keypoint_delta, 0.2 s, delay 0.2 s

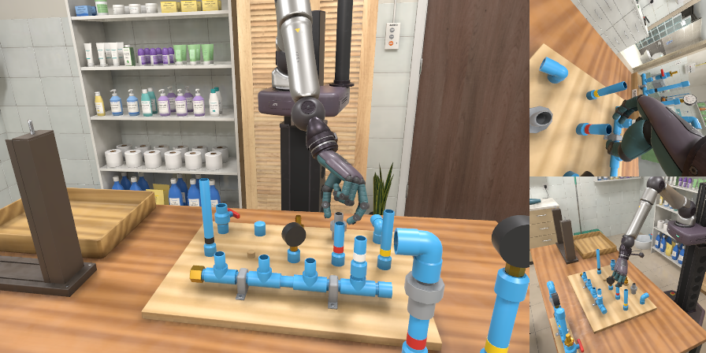R 152 365 731, -21 92 -32, 84 1 -54, 39, tips 15 20 124, 24 74 125, 6 73 125, -10 40 66, -21 39 59. Base. Camera 1243, -1 35 94, 100 3 0

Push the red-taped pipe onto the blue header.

R501527499512500493489499508t500507500i500492500m500492500r500500500l500500500 B500500500
